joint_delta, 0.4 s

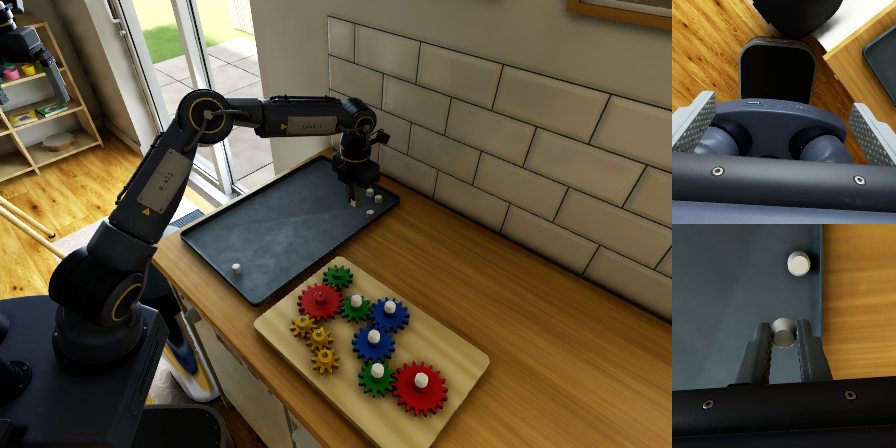R joints 22 47 -61 54 33 78 -22, 411 -651 986, 0 0 -100, -71 -71 0, 20. L joints -49 28 -3 59 -13 108 44, 378 -16 1286, 0 0 -100, 0 -100 0, 110. Torso joints 543. Base. Camera -381 -611 1627, 74 1 -67, -1 -100 -2

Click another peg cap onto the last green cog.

R447401467626446474448480 B500500500
